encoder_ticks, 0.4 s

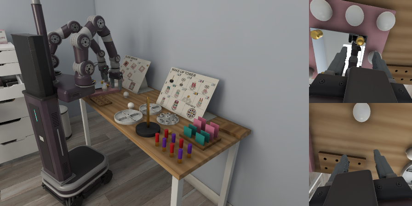R joints 3 0 39 118 1 23 -8, 323 -201 109, 0 1 -100, 7 -100 -1, 62. L joints -22 18 33 95 1 30 -1, 424 36 110, 7 -4 -100, -37 -93 1, 62. Torso joints 628. Base. Camera -706 -1239 600, 76 51 -40, 56 -83 1
2081,2047,2497,3393,2057,2305,1958,62,1793,2251,2420,3126,2064,2389,2041,62,628,0,0,2048

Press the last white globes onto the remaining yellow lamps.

2286,2041,2496,3403,2047,2302,1889,62,1650,2317,2394,3044,2069,2399,2058,62,628,0,0,2048
